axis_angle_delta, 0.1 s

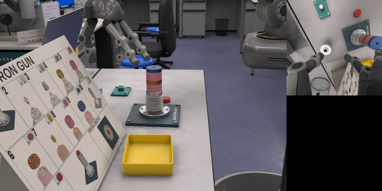R 532 506 177, 1 0 -100, -98 21 -1, 64, tips 0 -45 176, 30 122 160, 0 42 178, -30 121 160. Camera 109 1430 427, 30 -89 -34, -95 -31 -2

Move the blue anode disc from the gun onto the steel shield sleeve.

position: -4.8 -0.6 1.9; rotation: -0.60 0.79 -0.08 0.4; gripper: 6.4; thumb: 0.0 0.0 0.0; index: 0.0 0.3 -0.3; middle: 0.0 0.0 0.0; ring: 0.0 0.3 -0.2
